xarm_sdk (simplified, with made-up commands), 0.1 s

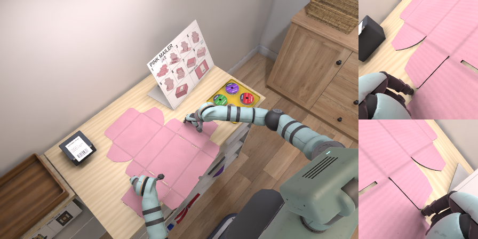R 613 -188 13, -11 -2 -99, 99 12 -11, 61, tips 13 -11 103, 12 90 103, 5 37 63. L 565 209 12, -11 -1 -99, -99 -12 11, 63, tips 13 11 103, 11 -93 102, 6 -36 63. Base. Camera 179 330 1131, 39 -38 -84, -72 -69 -2
right.set_servo_cartesian([612.8, -188.1, 12.9, -173.6, 0.2, 96.9])
right.set_gripper_position(647)
right.move_thumb(12.7, -10.5, 103.2)
right.move_index(11.9, 90.2, 103.2)
right.move_middle(5.2, 36.7, 62.7)
left.set_servo_cartesian([565.1, 209.0, 11.9, 173.7, -0.1, -83.1])
left.set_gripper_position(663)
left.move_thumb(12.8, 10.6, 103.2)
left.move_index(11.4, -93.3, 101.8)
left.move_middle(5.6, -36.4, 62.9)
base.move(0.0, 0.0, 0.0)

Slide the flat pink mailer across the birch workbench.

right.set_servo_cartesian([598.4, -186.4, 11.9, -173.1, 0.0, 96.1])
right.set_gripper_position(634)
right.move_thumb(12.6, -10.3, 103.3)
right.move_index(13.7, 89.0, 104.3)
right.move_middle(4.7, 36.5, 62.2)
left.set_servo_cartesian([544.9, 203.5, 11.1, 173.0, -0.4, -85.6])
left.set_gripper_position(635)
left.move_thumb(12.8, 10.3, 103.3)
left.move_index(14.2, -87.4, 104.5)
left.move_middle(5.6, -36.4, 62.8)
